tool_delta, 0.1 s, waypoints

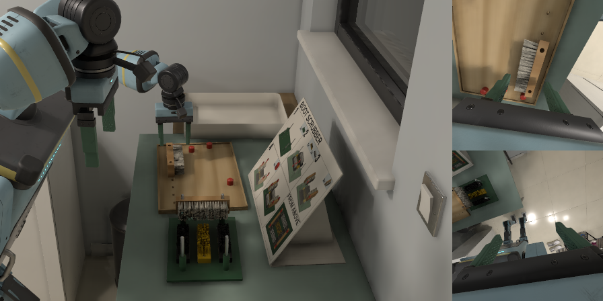R -193 464 844, 0 100 0, -4 0 -100, 110. L -136 869 1592, 0 100 0, -99 0 -12, 69. Base. Camera 960, 1 49 87, 100 -3 0

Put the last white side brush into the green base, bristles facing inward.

R500500501 L505500510 B500500500
